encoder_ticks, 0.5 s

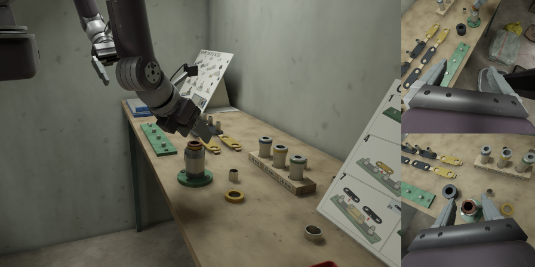R joints 42 14 85 74 122 41 8, 407 -333 124, 70 13 -70, 18 -98 0, 58. L joints -1 23 42 100 80 43 14, 402 33 219, 7 -68 -73, -99 1 -10, 94. Torso joints 888. Base. Camera -12 -846 347, 61 72 -32, 76 -65 0
2527,2209,3014,2891,3433,2520,2139,58,2038,2306,2525,3184,2960,2541,2207,94,888,0,0,2048

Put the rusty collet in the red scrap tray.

2524,2279,2993,2878,3463,2542,2097,58,2038,2304,2525,3185,2960,2541,2207,94,887,0,0,2048
